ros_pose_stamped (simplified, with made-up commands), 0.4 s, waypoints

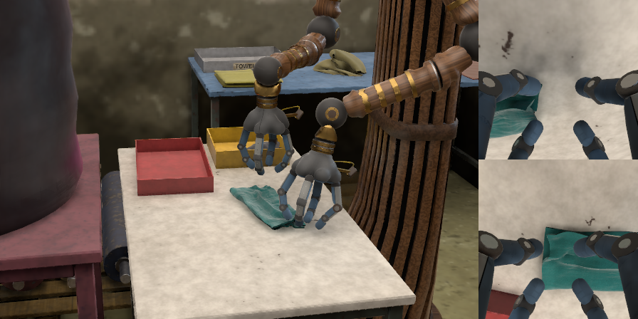R 358 153 92, 0 0 -100, 41 91 0, 59, tips 0 -39 179, 39 0 179, 0 39 179, -39 0 179. L 285 413 41, 24 21 -95, -88 47 -12, 64, tips 0 42 179, 42 0 179, 0 -42 179, -43 0 179. Base. Camera 603 2006 808, -8 -93 -35, -100 9 1
right_pose: {position: {x: 0.3580, y: 0.1526, z: 0.0921}, orientation: {x: 0.210, y: 0.978, z: -0.001, w: 0.000}}
right_gripper: {position: 0.0585}
right_thumb: {thumb_x: 0.0000, thumb_y: -0.0388, thumb_z: 0.1786}
right_index: {index_x: 0.0389, index_y: 0.0001, index_z: 0.1787}
right_middle: {middle_x: 0.0001, middle_y: 0.0393, middle_z: 0.1786}
right_ring: {ring_x: -0.0392, ring_y: -0.0002, ring_z: 0.1788}
left_pose: {position: {x: 0.2847, y: 0.4130, z: 0.0408}, orientation: {x: -0.515, y: 0.841, z: 0.028, w: 0.162}}
left_gripper: {position: 0.0643}
left_thumb: {thumb_x: 0.0000, thumb_y: 0.0419, thumb_z: 0.1790}
left_index: {index_x: 0.0423, index_y: 0.0000, index_z: 0.1787}
left_middle: {middle_x: 0.0002, middle_y: -0.0420, middle_z: 0.1790}
left_ring: {ring_x: -0.0426, ring_y: -0.0002, ring_z: 0.1787}
base: {forward: 0.0000, left: 0.0000, turn_left: 0.000}

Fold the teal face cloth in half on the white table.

right_pose: {position: {x: 0.3583, y: 0.1528, z: 0.0919}, orientation: {x: 0.210, y: 0.978, z: -0.001, w: 0.000}}
right_gripper: {position: 0.0587}
right_thumb: {thumb_x: 0.0000, thumb_y: -0.0387, thumb_z: 0.1784}
right_index: {index_x: 0.0391, index_y: 0.0000, index_z: 0.1786}
right_middle: {middle_x: 0.0001, middle_y: 0.0388, middle_z: 0.1786}
right_ring: {ring_x: -0.0386, ring_y: -0.0002, ring_z: 0.1788}
left_pose: {position: {x: 0.2924, y: 0.4114, z: 0.0505}, orientation: {x: -0.501, y: 0.860, z: 0.049, w: 0.079}}
left_gripper: {position: 0.0461}
left_thumb: {thumb_x: 0.0000, thumb_y: 0.0317, thumb_z: 0.1758}
left_index: {index_x: 0.0294, index_y: 0.0000, index_z: 0.1745}
left_middle: {middle_x: 0.0002, middle_y: -0.0279, middle_z: 0.1745}
left_ring: {ring_x: -0.0298, ring_y: -0.0002, ring_z: 0.1745}
